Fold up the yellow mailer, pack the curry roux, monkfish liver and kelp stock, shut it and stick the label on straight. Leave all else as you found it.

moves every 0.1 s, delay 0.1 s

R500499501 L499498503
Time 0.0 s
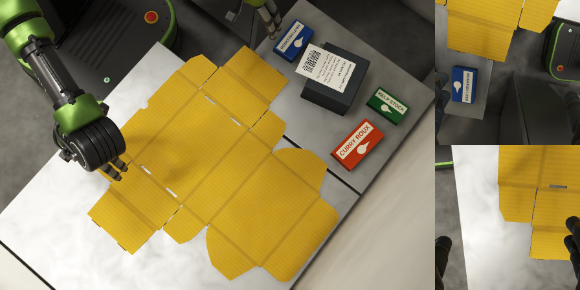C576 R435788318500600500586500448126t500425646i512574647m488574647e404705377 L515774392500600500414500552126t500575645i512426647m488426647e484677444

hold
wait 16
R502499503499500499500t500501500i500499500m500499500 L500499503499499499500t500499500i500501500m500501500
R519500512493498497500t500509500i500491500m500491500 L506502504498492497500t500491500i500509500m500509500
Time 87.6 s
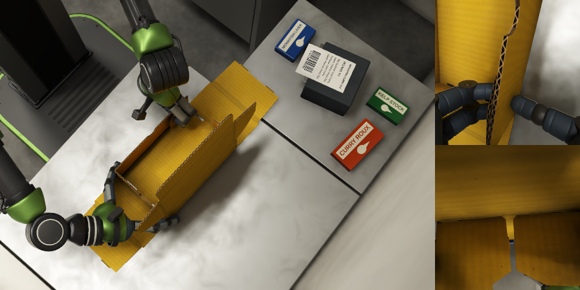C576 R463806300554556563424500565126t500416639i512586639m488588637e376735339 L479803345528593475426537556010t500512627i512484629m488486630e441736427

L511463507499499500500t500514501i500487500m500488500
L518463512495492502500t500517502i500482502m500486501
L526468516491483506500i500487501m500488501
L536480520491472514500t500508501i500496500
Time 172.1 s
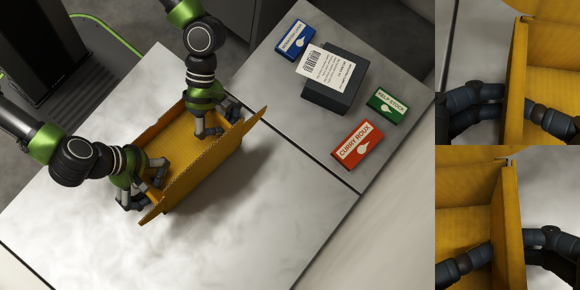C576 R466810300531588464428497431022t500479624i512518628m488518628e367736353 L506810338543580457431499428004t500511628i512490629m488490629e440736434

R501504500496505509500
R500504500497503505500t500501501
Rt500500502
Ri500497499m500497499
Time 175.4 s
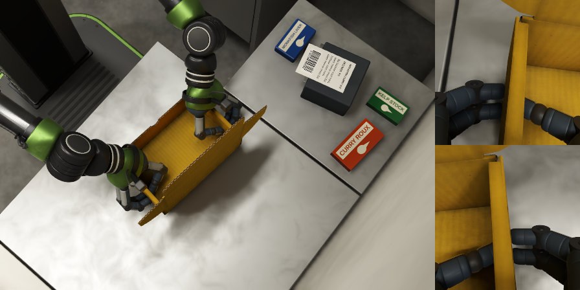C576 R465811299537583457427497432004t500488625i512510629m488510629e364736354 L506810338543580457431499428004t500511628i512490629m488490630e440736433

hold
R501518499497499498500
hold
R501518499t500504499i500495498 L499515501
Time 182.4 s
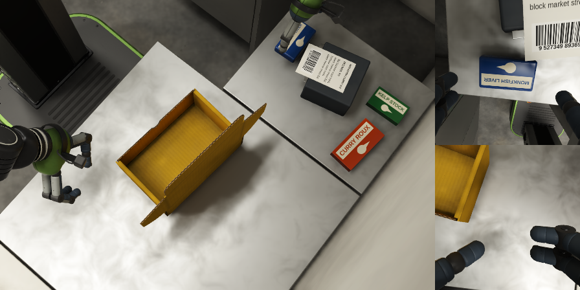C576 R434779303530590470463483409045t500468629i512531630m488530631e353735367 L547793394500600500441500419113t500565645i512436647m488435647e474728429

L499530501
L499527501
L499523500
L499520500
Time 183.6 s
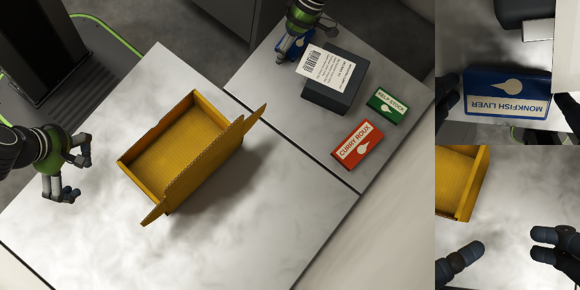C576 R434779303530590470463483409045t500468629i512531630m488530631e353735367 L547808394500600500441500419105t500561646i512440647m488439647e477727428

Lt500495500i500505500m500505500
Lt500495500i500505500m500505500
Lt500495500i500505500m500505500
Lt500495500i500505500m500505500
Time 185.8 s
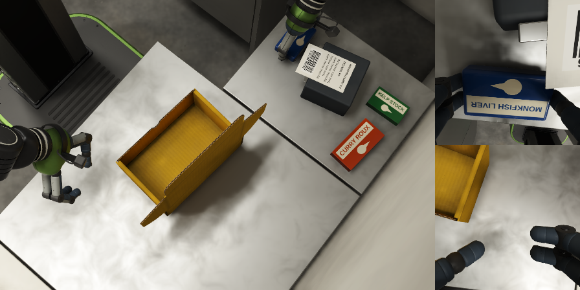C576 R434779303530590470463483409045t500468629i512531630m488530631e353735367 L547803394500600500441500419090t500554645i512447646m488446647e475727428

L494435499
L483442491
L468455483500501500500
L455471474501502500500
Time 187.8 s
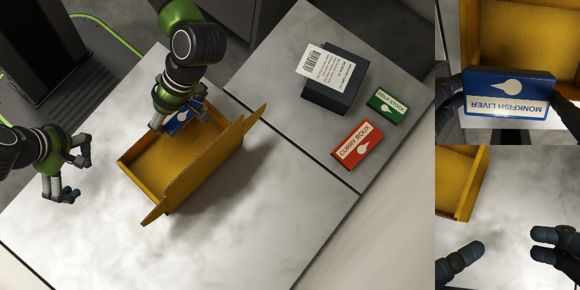C576 R434779303530590470463483409045t500468629i512531630m488530631e353735367 L478781335501600501431501428091t500554645i512447646m488447647e446734421

L486501480
hold
hold
hold
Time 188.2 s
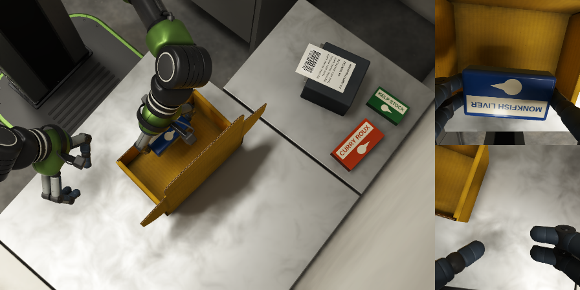C576 R434779303531590470463483409045t500468629i512531630m488530631e353735367 L475782329501600500430501429091t500554645i512447646m488447647e447734418

hold
hold
hold
L500500501
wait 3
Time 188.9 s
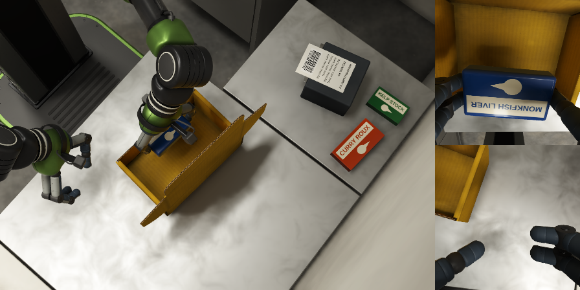C576 R434779303530590470463483409045t500468629i512531630m488530631e353735367 L475782329501600500430500429091t500554645i512447646m488447647e447734418

L500516501500501500500
L500532501
L500542501
L500541501
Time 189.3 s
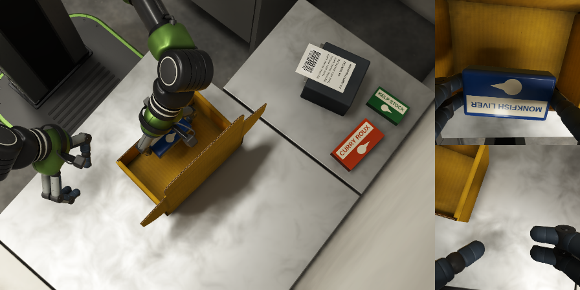C576 R434779303530590470463483409045t500468629i512531630m488530631e353735367 L475790329500600500429501429091t500554645i512447646m488447647e447734418

L500537501
L500533501
L500527501
L500521501
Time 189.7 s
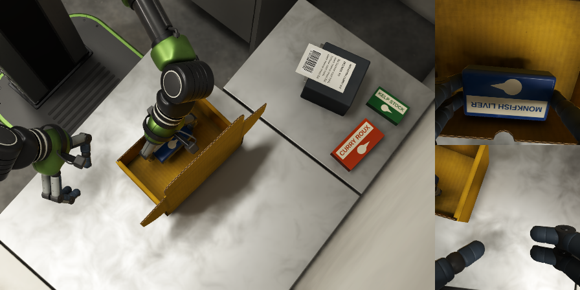C576 R434779303530590470463483409045t500468629i512531630m488530631e353735367 L475802329500600500429500429091t500554645i512447646m488447647e447733417

L500517501
L499514501
L499510501
hold
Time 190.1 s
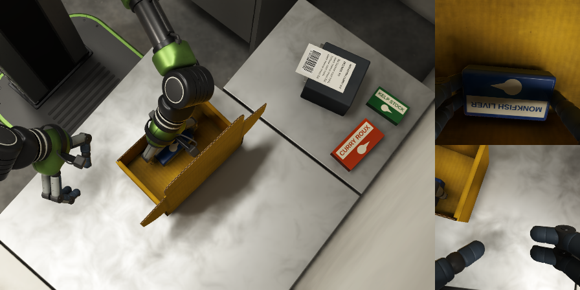C576 R434779303530590470463483409045t500468629i512531630m488530631e353735367 L475807329501600500429500429091t500554645i512447646m488447647e448733416

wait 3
Lt500495500i500504500m500503500
Lt500501500i500500501m500500501
Lt500502500i500499500m500499500
Lt500503500i500497500m500497500
Lt500503500i500496500m500496500
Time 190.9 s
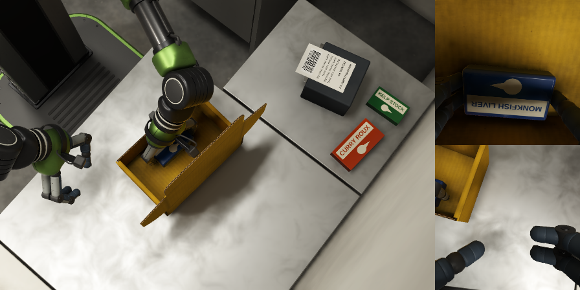C576 R434779303530590470463483409045t500468629i512531630m488530631e353735367 L475807329501600500429500429095t500557645i512444647m488444647e448733416

Lt500506500i500494500m500494500
Lt500505500i500496500m500496500
Lt500503500
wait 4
R503487501500501499500 L500477501
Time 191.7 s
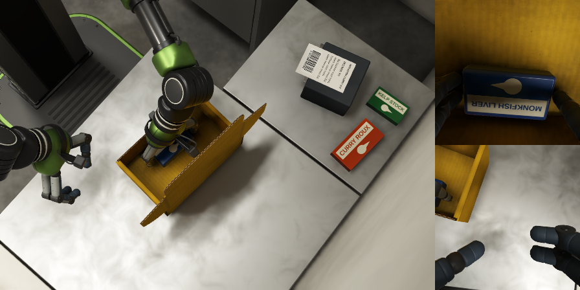C576 R434779303530590470463483409045t500468629i512531630m488530631e353735367 L475807329501600500429500429105t500562645i512440647m488440647e448733416

R506474501501503498500 L500455501
R509463502501504497500 L500437501
R509460502501505497500 L501431503
R509460502501505496500 L505431508497501497500
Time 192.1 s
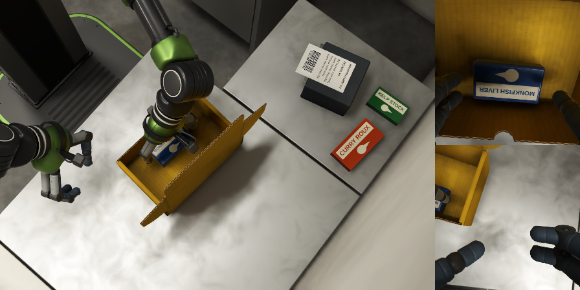C576 R436771303531590470459484410045t500468629i512531630m488530631e354735366 L475794329501600500429500429105t500562645i512440647m488440647e447734418

R510460501502505496500 L510433514495502494500
R510460501502504496500 L516437522491503491500
R510460502502504496500 L522440527489504489500
R510461502501505496500 L525442530488505488500
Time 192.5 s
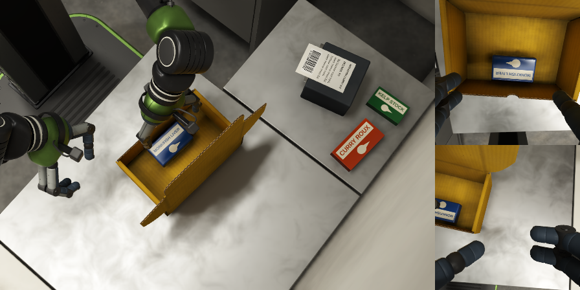C576 R439758303534589470454488412045t500468629i512531630m488530631e357736362 L479772334508599493428500431105t500562645i512440647m488440647e445735424

R510460502501505496500 L526443531487505487500
R510460502501505496500 L526443531487505487500
R510460502502504496500 L526443531487505486500
R509461501502505496500 L526443531488505486500
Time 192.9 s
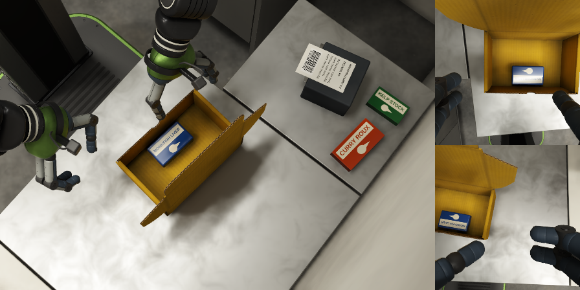C576 R443745303536588469449491415045t500468629i512531630m488530631e361736358 L488753343521595477424501435105t500562645i512440647m488440647e442736431

R509461501502505496500 L526444531488505486500
R510460502501505496500 L526444531487505487500
R509462502501504497500 L524447529488505487500
R506472502501503498500 L517462522491503491500
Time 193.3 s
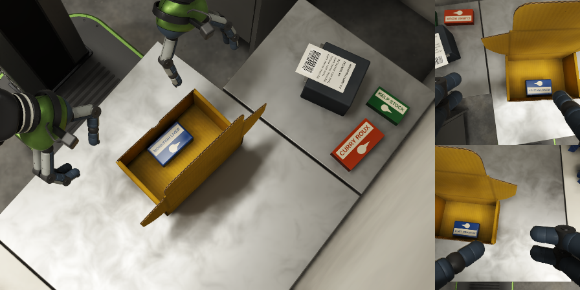C576 R446732304538587469444495418045t500468629i512531630m488530631e367736352 L497734353534586462421504439105t500562645i512440647m488440647e442736433

R503485501 L509479512
hold
L500497501500500499500
hold
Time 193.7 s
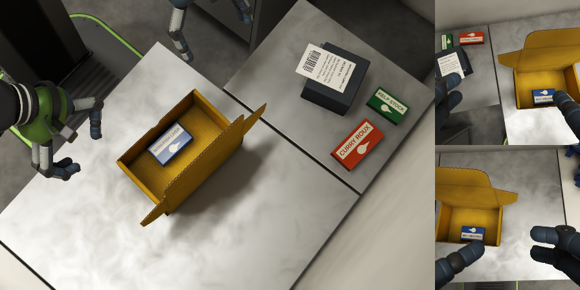C576 R448727304538587469442497419045t500468629i512531630m488530631e369736350 L500727357538582457420506441105t500562645i512440647m488440647e442736433

hold
R499501501 L499501501
R499505501e499505500 L499505501e500505500
R499511501e500512500 L499512501e500512500
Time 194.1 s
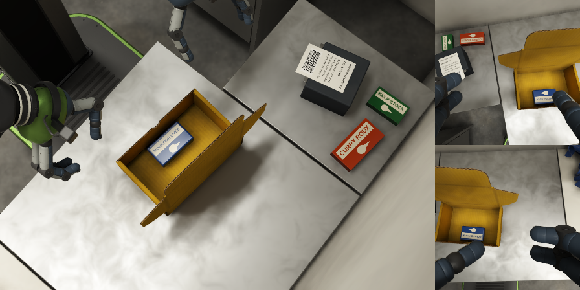C576 R448727304538587469442497419045t500468629i512531630m488530631e369736350 L500727357538582457420506440105t500562645i512440647m488440647e442736433

R499518500e500520500 L499519501e501520499
R499525500e499525501 L499525500e500525500
R500531500e497527503 L499531500e498527502
R499532501e496527504 L499532500e497527502
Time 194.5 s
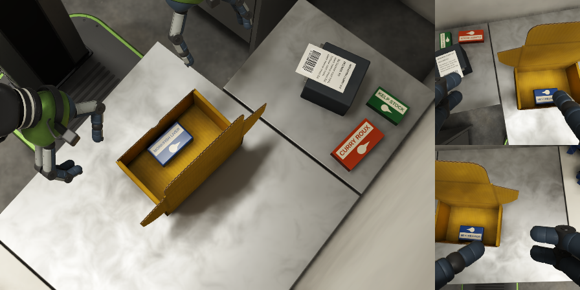C576 R448734304538587469442497419045t500468629i512531630m488530631e369743350 L500733357538582457420506440105t500562645i512440647m488440647e442743433

R499530501e497527503 L499530501e498527502
R499526501e500527500 L499526501e500527500
R499525501e501527499 L499525501e501527499
R500526500e501527499 L500526501e501527499
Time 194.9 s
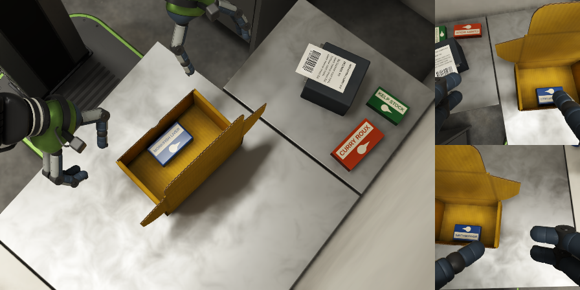C576 R447743304538587469442497419045t500468629i512531630m488530631e368750351 L500742357538582457420506440105t500562645i512440647m488440647e441750434

R500527500e500527500 L500527501e500527500
R500526500e500527500 L500526501e501527499
R499525501e500527500 L499526501e501527499
R499525501e500527500 L499526501e501527499
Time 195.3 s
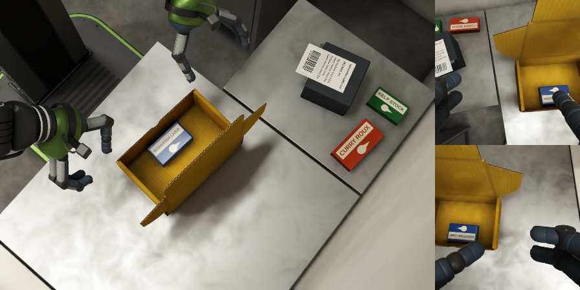C576 R448753304538587469442497419045t500468629i512531630m488530631e368761351 L500752357538582457420506440105t500562645i512440647m488440647e441761434

R499526501e500527500 L499526501e501527499
R499527501e500527500 L499527500e500527500
R499527501e500527500 L499526500e501527499
R499525501e500527500 L499525501e501527499
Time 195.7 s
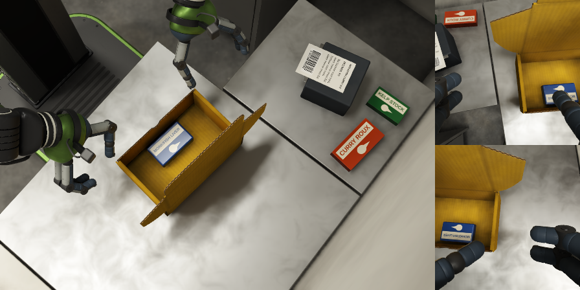C576 R448760304538587469442497419045t500468629i512531630m488530631e368768351 L500760357538582457420506440105t500562645i512440647m488440647e441768434

R499525501e501527499 L499525501e501527499
R500523500e502527498 L499524501e502527498
R500521500e504527496 L499521501e504527496
R500515500e504521496 L499515500e504521496
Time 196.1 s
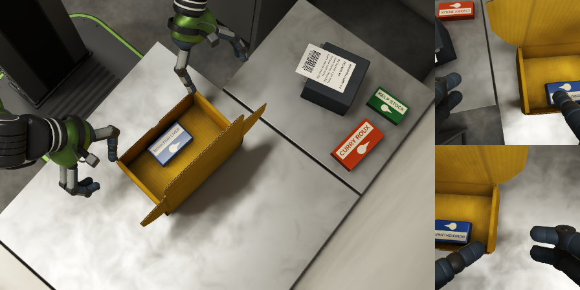C576 R448770304538587469442497419045t500468629i512531630m488530631e369779350 L500770357538582457420506440105t500562645i512440647m488440647e442779434

hold
hold
hold
L503501503i500499500m500499500
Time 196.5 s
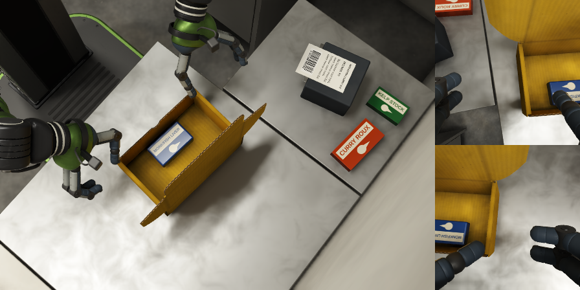C576 R448772304538587469442497419045t500468629i512531630m488530631e370782349 L500772357538582457420506440105t500562645i512440647m488440647e442782433

R499500501 L520504508496499497500t500509500i500491500m500491500
R499500501 L539507515493498494500t500510501i500490501m500490501
L554510520492497493500i500491500m500491500
L560510521494497493500t500506500i500494500m500494500
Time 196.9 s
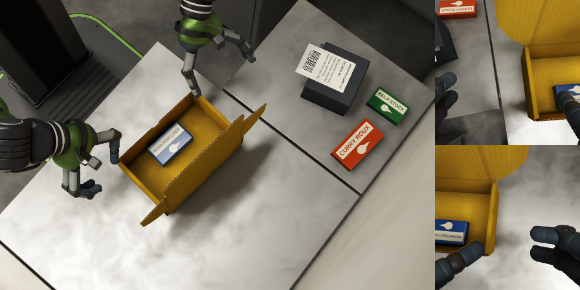C576 R448773304538587469442497419045t500468629i512531630m488530631e369782350 L505773359541579455420506440119t500569646i512432647m488432647e442782434

L563510517496497494500
L565509511497496495500
L565508502498496496500t500501500
L565507493500496498500
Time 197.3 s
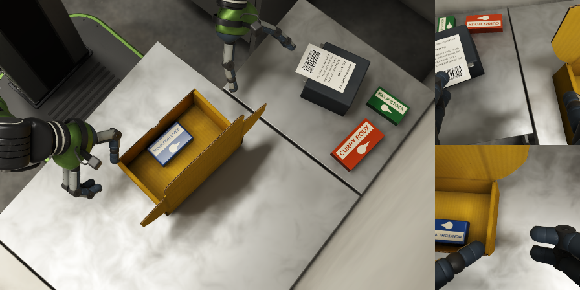C576 R448773304538587469442497419045t500468629i512531630m488530631e369782350 L529777365548573452423508436126t500575646i512426647m488426647e450781432

L562505482501496500500
L559504473502496502500
L554502464502497504500
L551501457502497505500
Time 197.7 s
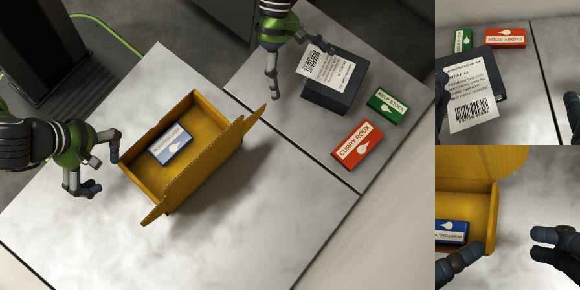C576 R448773304538587469442497419045t500468629i512531630m488530631e369782350 L547779361550574454426508434126t500575646i512426647m488426647e462778427

L548500453503497507500
L546500451504496508500
L545501451506496509500
L544505452507497511500
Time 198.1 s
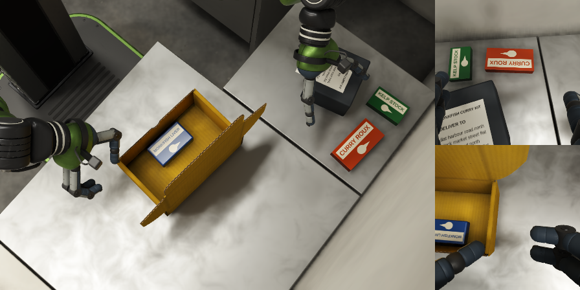C576 R448773304538587469442497419045t500468629i512531630m488530631e369782350 L566780345545579459428504431126t500575646i512426647m488426647e484765414

L537518459509497513500
L528531468511498515500
L516529481509498512500
L506518491
